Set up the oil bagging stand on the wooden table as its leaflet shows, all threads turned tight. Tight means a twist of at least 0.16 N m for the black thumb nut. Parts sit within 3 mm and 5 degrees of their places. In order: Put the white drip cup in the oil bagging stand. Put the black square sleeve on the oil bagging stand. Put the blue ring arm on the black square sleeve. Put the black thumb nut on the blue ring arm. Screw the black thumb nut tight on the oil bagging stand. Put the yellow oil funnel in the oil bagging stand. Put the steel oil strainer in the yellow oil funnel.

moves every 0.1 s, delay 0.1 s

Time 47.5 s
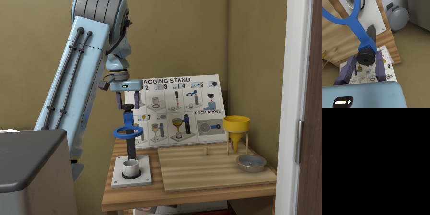C513 R460552469500600500400500495048e469485388

R502500490500447500500e513500491
R504500491500448500500
R506500492500449500500
R507500493500449500500
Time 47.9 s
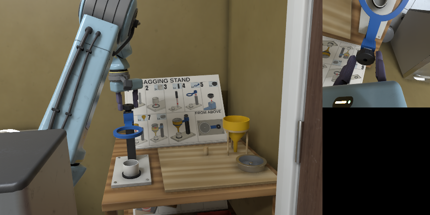C513 R462552465499600500426500433048e473485386

R508500495500449500500e517505495
R509500496500449501500
R510500498500449501500
R510500500500449500500
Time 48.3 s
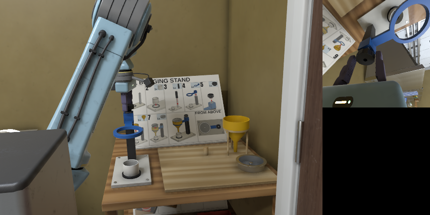C513 R466552463498600500503500400048e482487383

R508500502500455500500
R505500505500464500500e514510506
R502500505500477500479
hold
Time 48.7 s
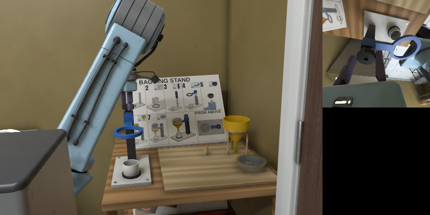C513 R468552465498600499554500416045e487491385

R500500500500498500500
hold
hold
hold
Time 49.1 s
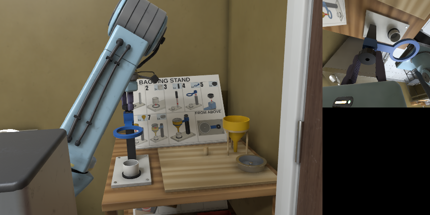C513 R468553465498600499556500417035e487491385

hold
hold
R499500499500511500500
R497500498500523500500
R495500498500536500500e480488497
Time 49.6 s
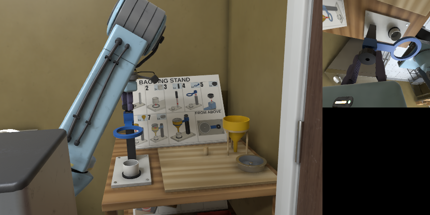C513 R468553465498600499546500411035e487491385

R493500498500546500500e475486497
R492500500500552500500e478489498
R492500501500553500500e482493500
R493500502500554500490e484494502
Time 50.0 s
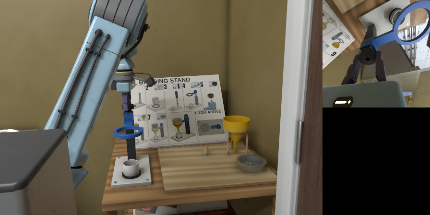C513 R465552465498600500481500402034e478486384

R494500503500553500500e485495503
R494500504499553500500e485497505
R495500505499553500500e486498506
R497501505499553500500e487499506
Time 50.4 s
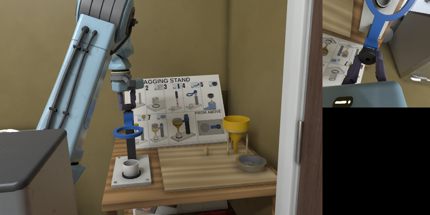C513 R462552467499600501412500452034e470484387

R498501506499553500500e489500507
R499501506499554500500e490501508
R501501506499555500500e491501508
R502501506499555500500e491501508
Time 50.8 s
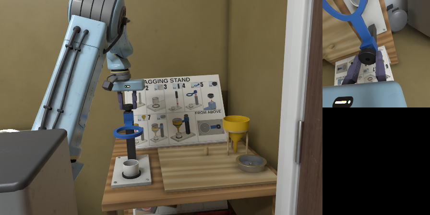C513 R462552471500600501404500528034e466484390

R504501506499556500500e491502508
R505501505499557500500e492502507
R506501504499556500500e493502506
R507501502499555500500e493501505
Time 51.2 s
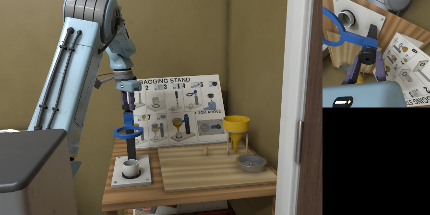C513 R465552473501600500455501589034e463485393

R507501501499555500500e493501504
R507501499499555500500e494500503
R507501498499554500500
R507501496499554500500
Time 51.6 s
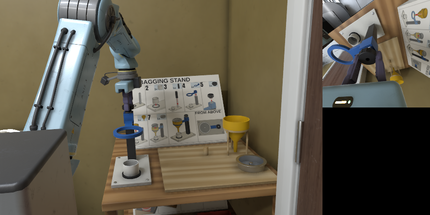C513 R468552473501600499525501597034e460485393

R506501495499555500500
R505501494499554500500
R504501493499554500500
R503501492499554500500e494497496
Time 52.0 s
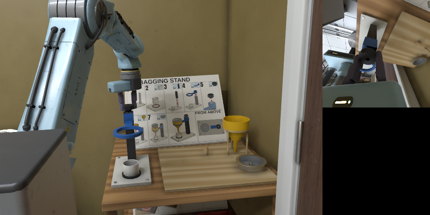C513 R470552470499600499592501539034e456483392

R501501492499553500500e494497495
R500501493499547500500e493497496
R500501495499536500500e494498497
R500501496499523500514
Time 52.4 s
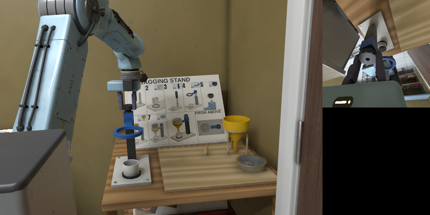C513 R470552467499600499596501472034e453482390

hold
R501501499500503500500
R500500500500500500500
R501500501500495500500
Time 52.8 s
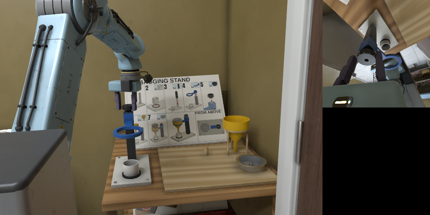C513 R470553467499600499593501463048e452482390

R504500502500484500500
R505500504500471500500
R503500508500458500500
R500500510500450500500
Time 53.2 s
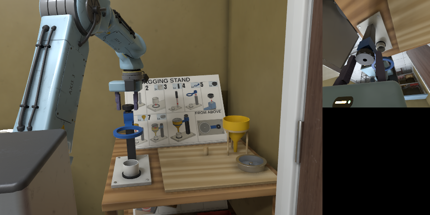C513 R471553469499600498600501503048e454483392

R498500510500446501500
R496500510500445501500e512505506
R494500509500445500500e511505505
R492500507500444500500e508504503
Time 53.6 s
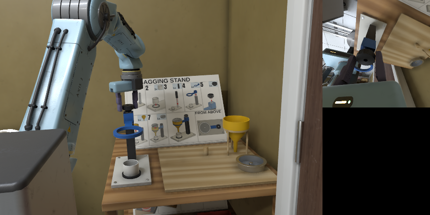C513 R470553473500600498566501575048e459485394

R490500505500444500500e507503502
R490500504500444500500
R489500501500444500500
R489500499500444500500
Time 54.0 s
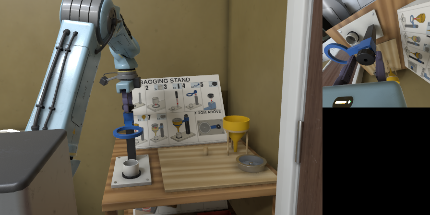C513 R466553474501600499499501600048e461486395

R490500497500445500500
R491500495500444501500e509499494
R492500493500444501500e510498493
R494500491500445500500e508497491
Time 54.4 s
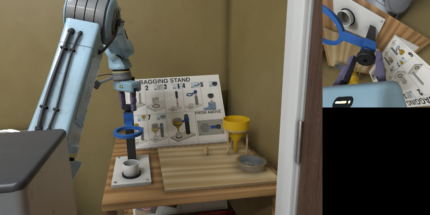C513 R462553473500600500425500566048e463485393

R495499490500445500500e508497490
R497499490500446500500e509498490
R500500490500446500500
R502500490500447500500
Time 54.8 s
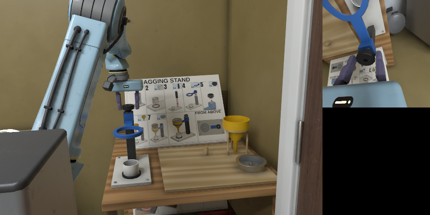C513 R460553468500600501401500489048e467484389

R504500491500448500500
R505500492500448500500
R506500492500448501500e516503493
R508500494500450501500e519505495
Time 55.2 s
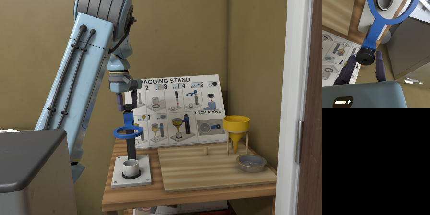C513 R462553465499600500437500422048e471484385

R510500496500449500500
R509500498500449500500
R510500500500449500500
R509500502500453500500
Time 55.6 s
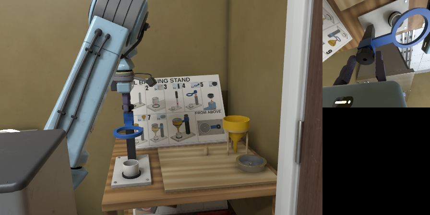C513 R467553463499600500518500402048e480487383

R506500504500462500500e515509505
R503500505500475500479
R501500503500488500500
hold
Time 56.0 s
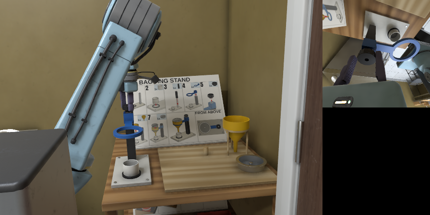C513 R468553465499600499555500416044e484489385

R500500500
hold
hold
hold
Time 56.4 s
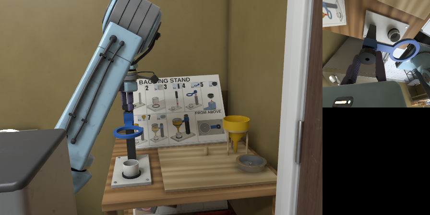C513 R468553465499600499555500417036e484489385

hold
R499500499500510501500
R497501498500522501500
R495501498500535500500
R493501498500545500500
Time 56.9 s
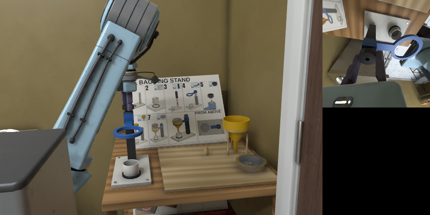C513 R467553465498600499536500407036e482488385

R493501500500550500500
R492501501500551500500e486495501
R493501502500552500500e487496502
R493501503500552500500e486496504
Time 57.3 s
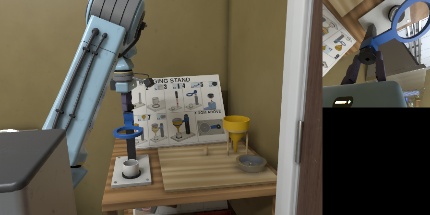C513 R464553465498600500473500404036e476485385

R494501504499553500500e486497505
R496501505499552500500e486498506
R497501506499553500500e487499507
R498501507499553500500e489500508
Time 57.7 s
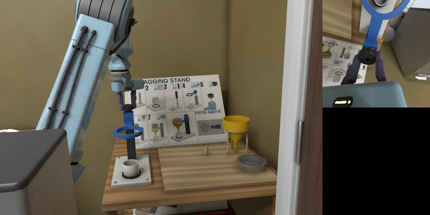C513 R462553467499600501414500450035e471484387

R499501507499553499500e490501508
R501501507500554499500
R503501507500555500500
R504501507500555500490
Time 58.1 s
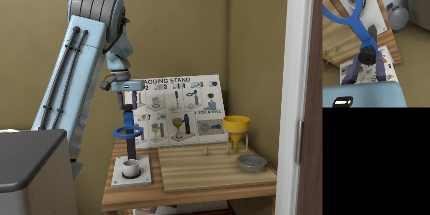C513 R462553471500600500407500537034e465484391

R505501506500554500500
R507501505500554500500
R508502503499555500500e496502506
R508502502499555500500e497502504
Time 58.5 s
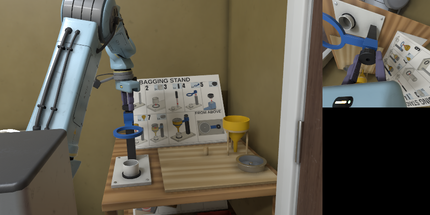C513 R464553473501600500454501589034e462485393

R509502500499554500500e495501503
R509502498499554499500e494499501
R508502496499555499500e494499500
R508502495499554499500
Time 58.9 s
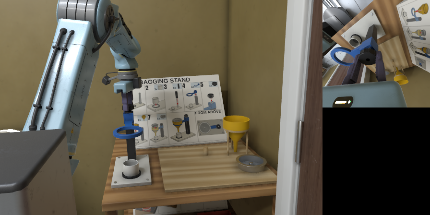C513 R468553473500600499543501590034e459484393

R507502493499554499500
R505502492499554499500
R504502491499554500500
R502502490498554500500
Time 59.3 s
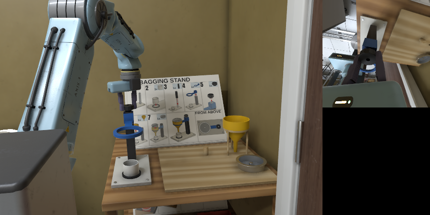C513 R470553471499600499591501541034e456483392

R501502491498548500500
R500502493499537500500
R500502495499524500514
R501502496499511500500
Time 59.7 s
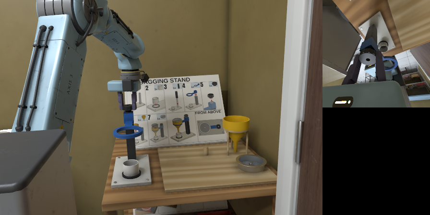C513 R470553467499600500595501468034e452482390

Re504500500
hold
R501500501499495500500
R503500502500484500500
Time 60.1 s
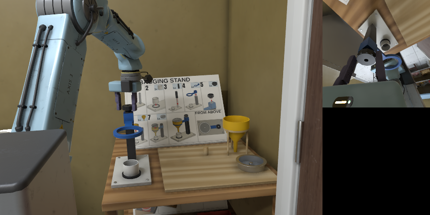C513 R470553467499600499593501464048e453482390

R504500504500471500500
R503500507500459500500
R500500511500450501500
R498500511500446501500
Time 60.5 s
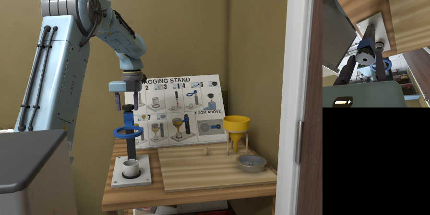C513 R471553469499600498599501512048e456483393

R496500509500445500500e511505506
R493500509500444500500e511504504
R493500507500444501500
R491500506500444501500
